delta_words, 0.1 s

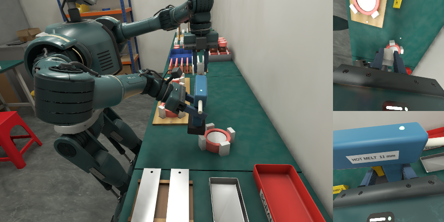R 89 336 537, 86 49 -10, -11 -1 -99, 57. L 103 247 678, 0 100 -2, 100 -1 -9, 25. Base. Camera 513, -4 52 85, 100 8 0

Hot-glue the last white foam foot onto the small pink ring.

R up 1 tipaway 0 close 10 L right 0 close 1
